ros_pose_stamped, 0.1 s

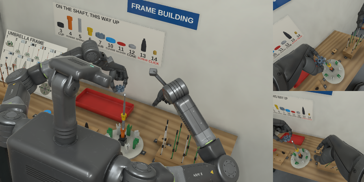R 489 -93 381, 5 49 -87, 100 -9 0, 11, tips 15 29 125, 16 66 126, 7 44 74, -10 40 66, -21 39 60. L 546 106 340, -10 -24 -97, -93 38 0, 22, tips 15 -21 124, 15 -71 125, 6 -45 63, -10 -43 55, -22 -42 51. Base. Camera -572 -457 1247, 74 32 -59, 44 -90 6
right_pose: {position: {x: 0.4891, y: -0.0927, z: 0.3805}, orientation: {x: -0.714, y: -0.651, z: -0.190, w: 0.173}}
right_gripper: {position: 0.0113}
right_thumb: {thumb_x: 0.0147, thumb_y: 0.0285, thumb_z: 0.1245}
right_index: {index_x: 0.0156, index_y: 0.0658, index_z: 0.1259}
right_middle: {middle_x: 0.0066, middle_y: 0.0439, middle_z: 0.0745}
right_ring: {ring_x: -0.0097, ring_y: 0.0404, ring_z: 0.0658}
right_little: {little_x: -0.0211, little_y: 0.0390, little_z: 0.0598}
left_pose: {position: {x: 0.5461, y: 0.1063, z: 0.3398}, orientation: {x: 0.552, y: -0.823, z: 0.072, w: 0.109}}
left_gripper: {position: 0.0223}
left_thumb: {thumb_x: 0.0148, thumb_y: -0.0208, thumb_z: 0.1242}
left_index: {index_x: 0.0151, index_y: -0.0714, index_z: 0.1252}
left_middle: {middle_x: 0.0063, middle_y: -0.0448, middle_z: 0.0632}
left_ring: {ring_x: -0.0102, ring_y: -0.0434, ring_z: 0.0554}
left_little: {little_x: -0.0219, little_y: -0.0418, little_z: 0.0506}
base: {forward: 0.0000, left: 0.0000, turn_left: 0.000}

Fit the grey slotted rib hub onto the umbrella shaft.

right_pose: {position: {x: 0.4891, y: -0.0931, z: 0.3806}, orientation: {x: -0.714, y: -0.651, z: -0.190, w: 0.172}}
right_gripper: {position: 0.0114}
right_thumb: {thumb_x: 0.0146, thumb_y: 0.0287, thumb_z: 0.1245}
right_index: {index_x: 0.0155, index_y: 0.0657, index_z: 0.1259}
right_middle: {middle_x: 0.0066, middle_y: 0.0439, middle_z: 0.0746}
right_ring: {ring_x: -0.0098, ring_y: 0.0406, ring_z: 0.0657}
right_little: {little_x: -0.0208, little_y: 0.0390, little_z: 0.0599}
left_pose: {position: {x: 0.5497, y: 0.0848, z: 0.3426}, orientation: {x: 0.552, y: -0.823, z: 0.072, w: 0.110}}
left_gripper: {position: 0.0068}
left_thumb: {thumb_x: 0.0163, thumb_y: -0.0334, thumb_z: 0.1216}
left_index: {index_x: 0.0165, index_y: -0.0597, index_z: 0.1226}
left_middle: {middle_x: 0.0063, middle_y: -0.0448, middle_z: 0.0631}
left_ring: {ring_x: -0.0104, ring_y: -0.0437, ring_z: 0.0552}
left_little: {little_x: -0.0214, little_y: -0.0418, little_z: 0.0507}
